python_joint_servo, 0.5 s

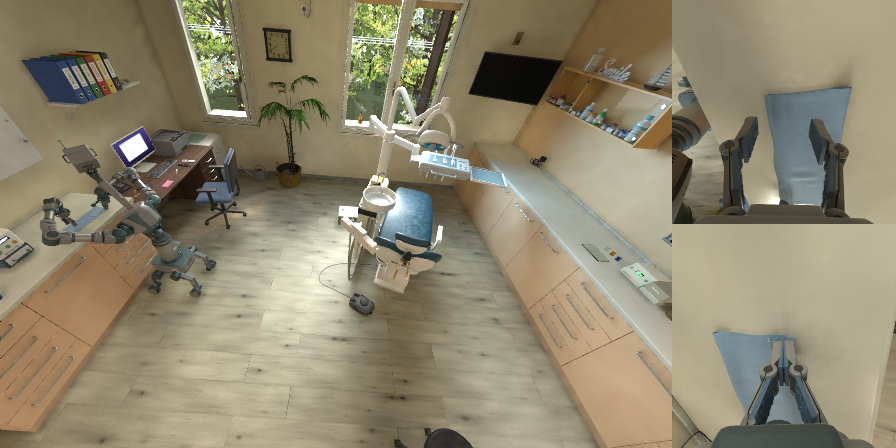R joints 149 33 -91 125 -76 92 9, 445 -92 917, 39 -6 -92, -91 13 -39, 0. L joints 150 42 -94 100 -58 105 -38, 485 187 973, 1 0 -100, 99 -17 1, 60. Torso joints 102. Base. Camera -1644 1514 2419, 0 -74 -68, -100 -5 6
right.servo_j([2.605, 0.584, -1.588, 2.175, -1.320, 1.614, 0.152])
right.gripper.move(0.000)
left.servo_j([2.613, 0.730, -1.644, 1.749, -1.017, 1.838, -0.665])
left.gripper.move(0.060)
torso.move(0.102)
base.move(0.000, 0.000, 0.000)

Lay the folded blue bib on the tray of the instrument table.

right.servo_j([2.503, 0.576, -1.569, 1.948, -1.096, 1.683, -0.029])
left.servo_j([2.614, 0.730, -1.643, 1.748, -1.016, 1.839, -0.666])
